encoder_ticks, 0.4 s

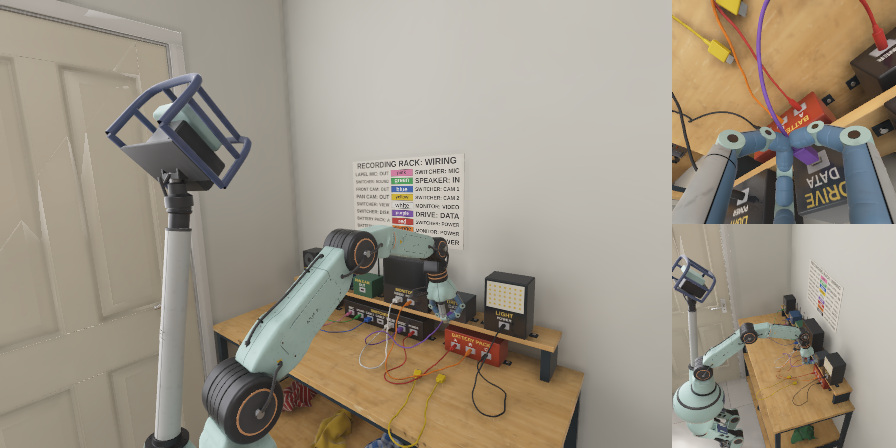R joints 5 38 59 -6 62 -20, 655 -87 137, 19 -12 -97, 94 30 15, 1, tips 0 0 132, 12 8 131, -9 6 131. Torso joints 233. Base. Camera -325 -543 628, 72 68 -15, 68 -73 -5
2108,2476,2719,1982,2754,1823,1,0,0,132,12,8,131,-9,6,131,233,0,0,2048

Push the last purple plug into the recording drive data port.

2108,2498,2683,1978,2775,1821,0,0,8,125,1,1,124,0,0,123,233,0,0,2048
